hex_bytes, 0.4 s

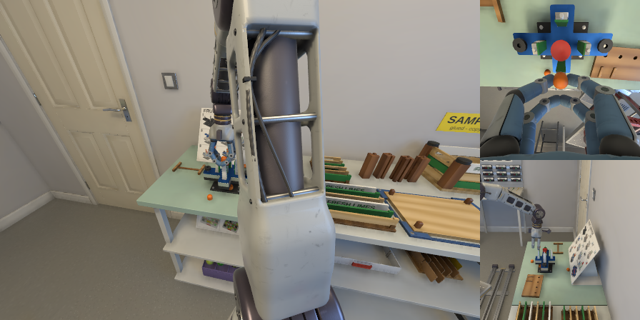R -68 344 565, -5 99 -9, 98 4 -17, 14, tips 19 -13 146, 18 16 146, -18 5 143, -18 -5 143. Base. Head -52 31. Camera 511, 0 51 86, 100 0 0

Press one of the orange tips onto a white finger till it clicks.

81780585F88D6C97FFFF2800800800800800800800800800800800800800800800800800
